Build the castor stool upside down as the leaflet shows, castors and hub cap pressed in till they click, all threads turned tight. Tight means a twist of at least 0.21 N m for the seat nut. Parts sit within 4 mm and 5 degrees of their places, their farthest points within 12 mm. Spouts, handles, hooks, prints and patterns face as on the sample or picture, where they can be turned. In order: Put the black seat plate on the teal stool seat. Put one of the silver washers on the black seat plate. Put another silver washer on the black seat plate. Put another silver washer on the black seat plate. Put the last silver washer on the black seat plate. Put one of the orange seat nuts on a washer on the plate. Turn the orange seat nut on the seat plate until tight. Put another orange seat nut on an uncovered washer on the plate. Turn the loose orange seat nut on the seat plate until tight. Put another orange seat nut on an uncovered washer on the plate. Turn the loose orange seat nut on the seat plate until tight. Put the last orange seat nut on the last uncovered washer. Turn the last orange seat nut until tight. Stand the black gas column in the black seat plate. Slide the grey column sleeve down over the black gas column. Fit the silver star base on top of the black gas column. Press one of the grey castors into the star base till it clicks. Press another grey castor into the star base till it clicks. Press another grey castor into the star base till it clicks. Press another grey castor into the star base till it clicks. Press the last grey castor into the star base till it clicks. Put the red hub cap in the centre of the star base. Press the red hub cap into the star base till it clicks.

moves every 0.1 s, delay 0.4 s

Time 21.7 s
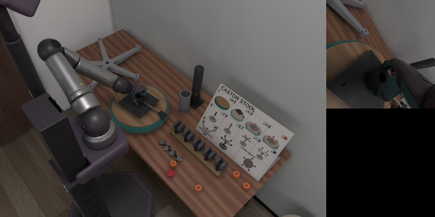C551 R473797510520597490552498586051t514513624i525582625m507576624r490543556l478542551e388686477

R500500499
hold
hold
hold
R499499499
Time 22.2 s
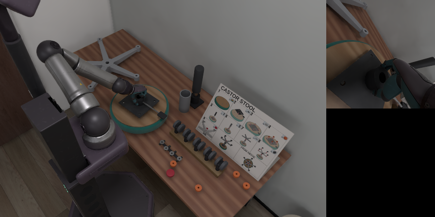C551 R473799510521597490553497585051t514513624i525582625m507576624r490543556l478542551e387689477

R499502499500501500500
R499504499
R500505499
R500505498
R500504498
hold
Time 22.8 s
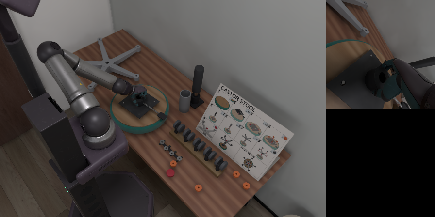C551 R473800510521597490553497585051t514513624i525582625m507576624r490543556l478542551e387691478

R500499499
hold
hold
hold
R500499499t503544486i497477496m499480493
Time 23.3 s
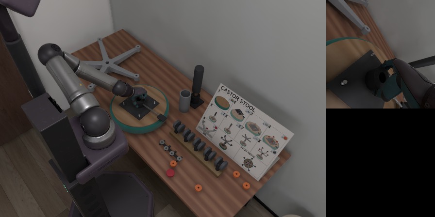C551 R473803510521597490553497585051t514513624i525582625m507576624r490543556l478542551e386694479

Rt500516498i499492499m500493498
Rt500499500i500501500m500501500
Rt500497500i500503500m500503500
Rt500496499i500505500m500505500
Rt501484499i499517500m500517501r500498504l501498502
Rt501486499i498515500m500516500r500499504l501497503
Rt501492500i498506500m500510500r500498507l501498506
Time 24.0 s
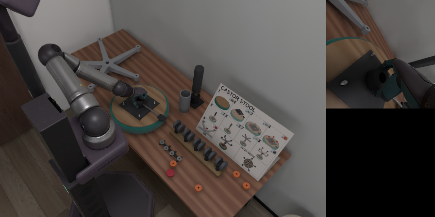C551 R473803510521597490553497585055t514511624i526584625m507578625r490543556l478542551e386694479

Rt500500501i499495500r500500504l500499504
Rt500503501m500499500r500500504
Rr500500502l500500502
Rr500500502
Rl501500502
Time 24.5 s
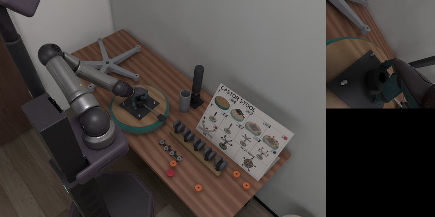C551 R473803510521597490553497585084t515497624i524598626m507594625r490541561l479539556e386694479

Rr500500501
Rr500499501
R500496499l500500501
R500490499r500499501
R500482499e502481491
R500473499
R500467499
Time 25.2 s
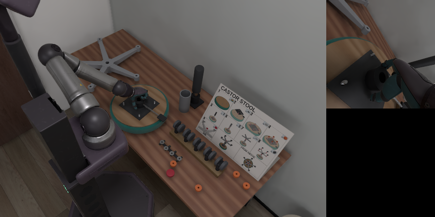C551 R473803510521597490553497585079t515500625i524593626m507594625r490541566l479539559e386694479

R500464499
R500468499
R500475498
R500483499
hold
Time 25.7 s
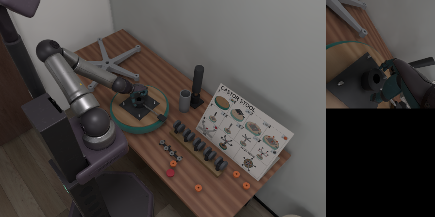C551 R473792510521597490553497585079t515500625i524593626m507594625r490540566l478539560e390680474

hold
R501499499
hold
hold
Ri499501500m500499500
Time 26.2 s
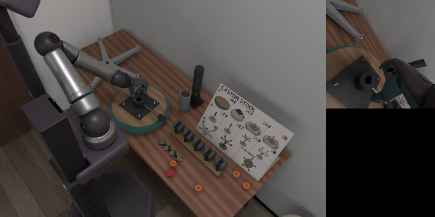C551 R473785510521597490553497585079t515500625i524593626m507594625r490540566l478539560e393671469

Rt500497500i497504500m499488499
Rt500493500i495508500m498462482
Rt500490499i493510499m499455463
Rt500491498i494507498m501467456
Rm501486471
hold
Rm500499493
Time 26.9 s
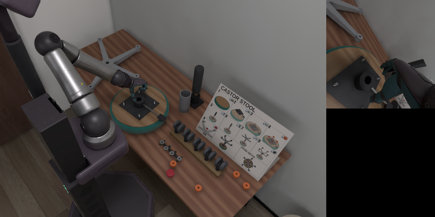C551 R473785510521597490553497585071t515491624i518603625m505551599r490540566l478539560e394671469

hold
hold
hold
hold
hold
